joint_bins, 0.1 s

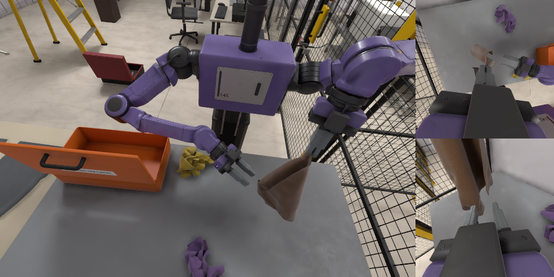R joints 61 48 95 131 -153 -33 57, 424 60 1064, 45 83 -33, 88 -48 0, 36. L joints 153 53 60 116 -31 -96 65, 440 175 1281, 32 -12 -94, -35 -94 0, 3. Torso joints 836. Base. Camera 748 -62 1657, -62 -5 -78, -14 99 4

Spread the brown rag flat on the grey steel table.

122 116 132 121 119 121 134 97 128 128 128 128 128 128 128 16 128 128 128 128
